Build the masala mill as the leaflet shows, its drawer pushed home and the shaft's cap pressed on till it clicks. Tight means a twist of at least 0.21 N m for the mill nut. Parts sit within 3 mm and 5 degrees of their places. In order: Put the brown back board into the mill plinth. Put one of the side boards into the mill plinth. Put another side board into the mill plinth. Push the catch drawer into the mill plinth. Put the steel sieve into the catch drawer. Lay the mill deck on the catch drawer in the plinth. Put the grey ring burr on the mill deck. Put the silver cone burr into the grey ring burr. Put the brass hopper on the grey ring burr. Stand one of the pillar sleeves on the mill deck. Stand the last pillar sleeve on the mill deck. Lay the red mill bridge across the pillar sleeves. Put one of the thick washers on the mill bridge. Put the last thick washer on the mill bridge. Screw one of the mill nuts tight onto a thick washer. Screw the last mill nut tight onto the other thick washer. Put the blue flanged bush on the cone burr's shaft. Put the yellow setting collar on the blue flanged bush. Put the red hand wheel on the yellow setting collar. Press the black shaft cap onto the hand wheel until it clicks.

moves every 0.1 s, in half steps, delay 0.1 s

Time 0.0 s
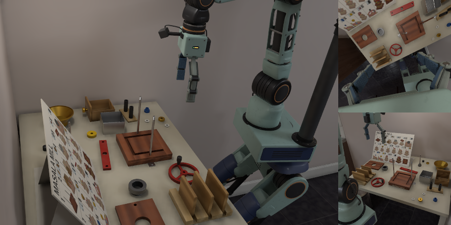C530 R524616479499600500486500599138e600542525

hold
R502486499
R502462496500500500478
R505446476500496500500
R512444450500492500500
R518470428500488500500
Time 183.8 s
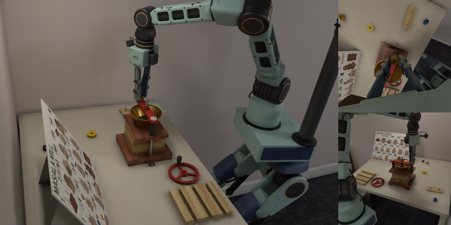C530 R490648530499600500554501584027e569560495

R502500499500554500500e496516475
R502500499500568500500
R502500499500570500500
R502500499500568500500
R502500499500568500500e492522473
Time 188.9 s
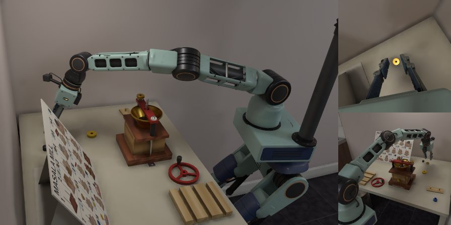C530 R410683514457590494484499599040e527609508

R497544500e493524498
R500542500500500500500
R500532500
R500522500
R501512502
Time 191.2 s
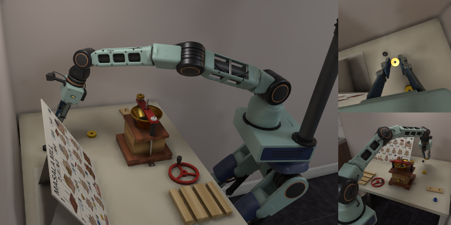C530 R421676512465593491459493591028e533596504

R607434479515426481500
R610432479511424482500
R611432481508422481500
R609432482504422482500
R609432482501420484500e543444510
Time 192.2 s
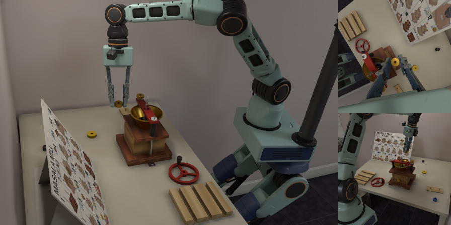C530 R479639501511597478404504472028e559561508

R591454484483436491500
R583484487481442492500
R574516489482448493500
R554540492485462494500
R532550496492478496500
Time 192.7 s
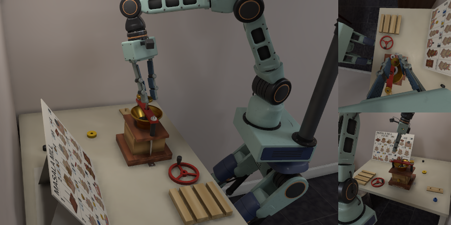C530 R501635496529592474433501426028e567555512

R513546497496490498500e496506491
R504530499
R500516500
hold
hold
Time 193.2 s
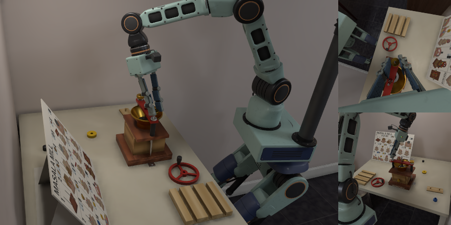C530 R504644496532591474438499421028e566556511

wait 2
R500502500
R500506500
R502508499
R499508498
R499508498
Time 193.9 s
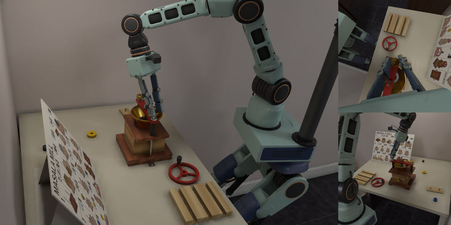C530 R504645496532591474438499421028e565556511

R500510500
R500508500
R500506500
hold
hold
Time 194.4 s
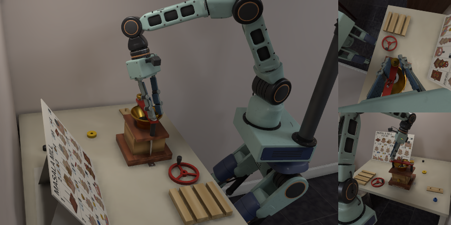C530 R504646496532591474438499421028e565556511

R500502500500550500500
R500502500500598500500
R500502500498618501500e582454528
R500502500499616498500
R500502500500614497500
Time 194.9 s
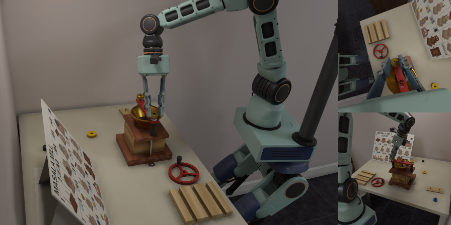C530 R504646496501590457400497491028e582547517

R500502500500610497500
R501502502499596496500
R501502502499580496500
R501502502499572496510
R501502502502530496500
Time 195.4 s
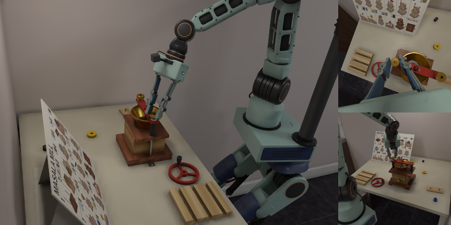C530 R504646496468590470429498570029e602541529

R501500502507468492500
R497500500512426489500
R498500497517410489500
R499502498520404493500
R500502500519402498500e441524452
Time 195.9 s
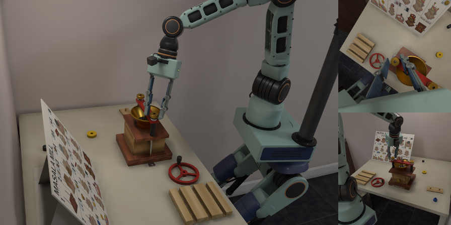C530 R504647496494596472401498517038e589545518

R500502500518402501500
R502502499519400505500
R500502500519402508500
R500502500517402512500
R502500499514402515500
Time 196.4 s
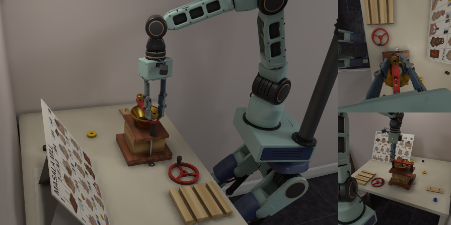C530 R504647496506599492428499431038e581548512

R502500499511400517500e521492504
R500500500507412515500
R500500500504452509500
R498500501501486504500
hold
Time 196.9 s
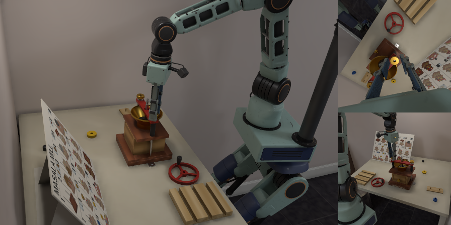C530 R504647496498600500479500402038e585547514

hold
R500500500499550498479
R500502500499600498500
R500502500500620500500
R499500498500618500500e505504481
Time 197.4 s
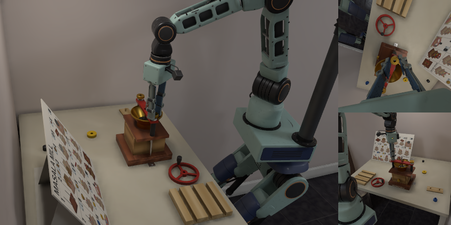C530 R504647496498600500429499430028e586547512

R500500500500618500500
R500500500500620500500
R500500500500618500500
R501500502500620500500e505504476
R501500502500618500500
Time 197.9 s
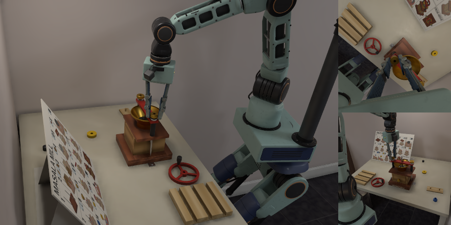C530 R504647496499600500406499533027e587548507

R501500502500620500500
R501500502499618498500
R503502500500620500500e507510470
R503500500500620500500
R503500500499620498500
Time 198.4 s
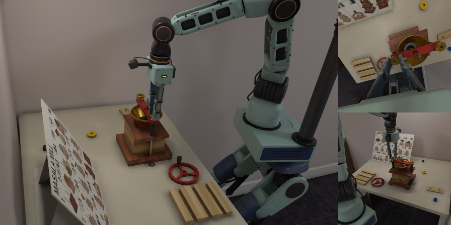C530 R503647496499600500490500599027e588550500

R503500500499616498500e506514462
R504500499500618500500
R504500499500618500500e509520456
R504500499500618500500
R504500499500620500500e506528448
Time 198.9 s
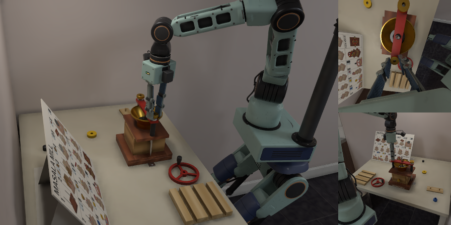C530 R504647496499600500585501553027e589555488

R504500499498618501500
R503500498500618500500
R503500498500620500500e502542443
R503500498500618500500
R502500496500618500500
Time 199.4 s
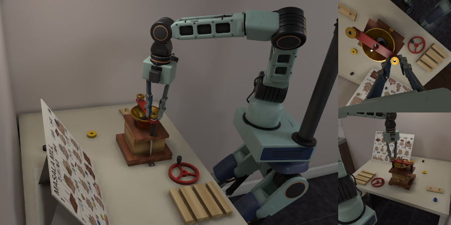C530 R504647496499600500585501447027e589565474

R502500496500618500500e494552449
R502500496499620498500
R500500497500620500500
R500500497500602500511
R500500497498518501500e497510492
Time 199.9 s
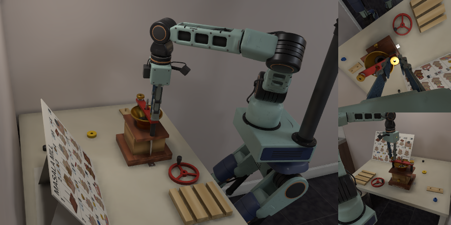C530 R504648496499600500495500400028e587578463

R502498499500432500500
R501500502500388500500
R500500503500380500500
R501500502500382500500e506454544
R500500500500382500500
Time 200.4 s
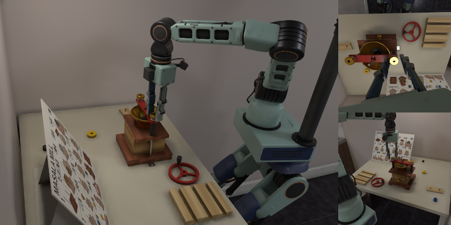C530 R504647496499600499575501434038e589567472

R500500500501382502500
R501500502501382502500
R501500502500382500500e500464550
R498500501500382500500
R498498501500382500500
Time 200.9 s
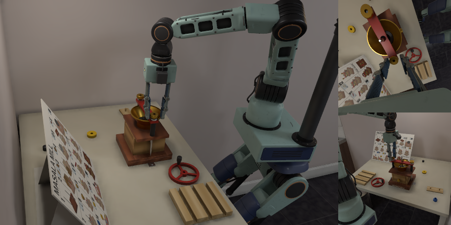C530 R504648496499600499593501538038e589556486

R500498500500380500500
R500500500500384500500e496480541
R499500498501384502500
R500500500500382500500
R498500501500380500500
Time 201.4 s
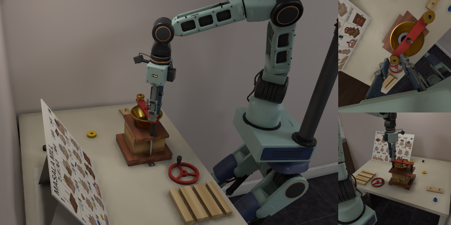C530 R504648496499600500506500600038e588550498

R498500501500382500500e495490529
R500500500500382500500
R499500498500382500500
R499500498500380500500
R502498499500382500500e499496518
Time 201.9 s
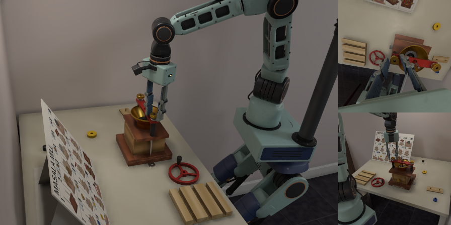C530 R504648496499600500413499549038e586548506

R502498499500382500500
R500500500500382500500
R498500501500384500500
R500500500500380500500
R502500499500380500500e500496513
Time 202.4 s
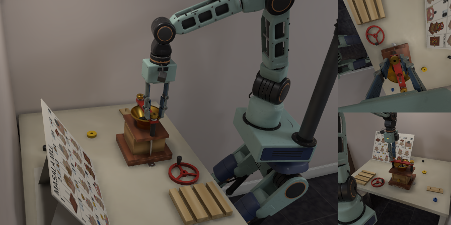C530 R504648496499600500418499443038e585547511

R502500499500382500500
R502500499498392501500
R500500500498432501500
R500500500500476500500
hold
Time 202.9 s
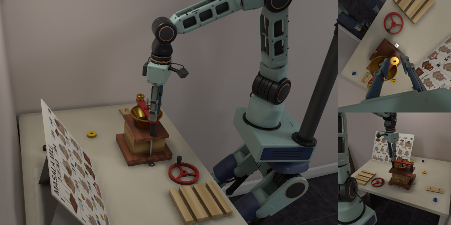C530 R504647496499600499479499402038e585547514

hold
R498500501500550500479
R498502501500600500500e505502484
R500502500500618500500
R500500500500618500500
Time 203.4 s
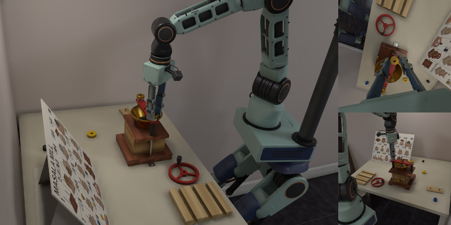C530 R504648496499600500429499429028e585547511

R500500500500620500500
R500500500500618500500
R500500500500618500500e506504478
R500500500500620500500
R500500500500618500500
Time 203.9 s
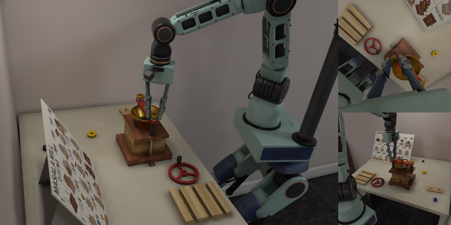C530 R504648496499600500406499534027e586548507

R501500502500618500500e506506478
R501500502500618500500
R503500500500618500500e508508471
R503500500500620500500
R503500500500620500500
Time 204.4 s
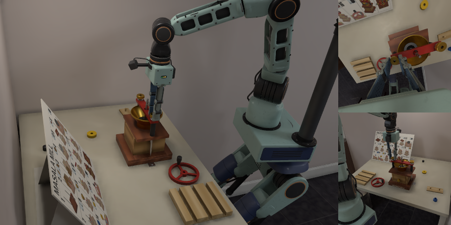C530 R504648496499600500489500599027e588550500

R503500500500620500500e506514462
R503500500500618500500
R503500500500618500500e508520454
R504500499498618501500
R504500499500618500500e507528450
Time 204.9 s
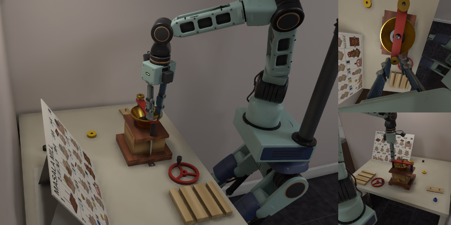C530 R504648496499600500585501553027e589555489

R504500499499618498500
R503500498500618500500e503538445
R503500498500618500500
R503500498500618500500
R503500498499618498500e494548446
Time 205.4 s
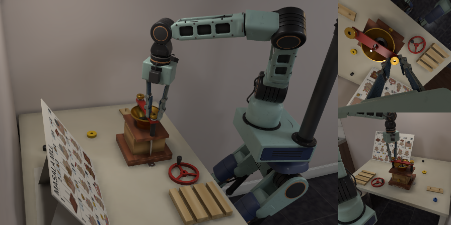C530 R504648496498600500585501447027e589565475

R502500496499618498500
R502498496499618498500
R502498496499620498500
R500498497500602500511
R500498497500520500500e496514491
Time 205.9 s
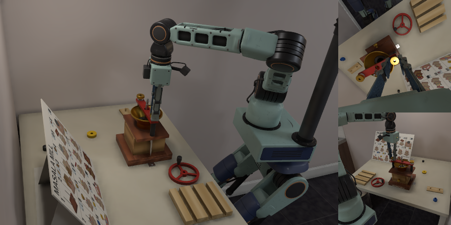C530 R504648496498600500495500400030e587577463

R502498499500432500500
R501500502499388498500
R501500502502380499500
R500500503501382502500e507456542
R501500502500382500500
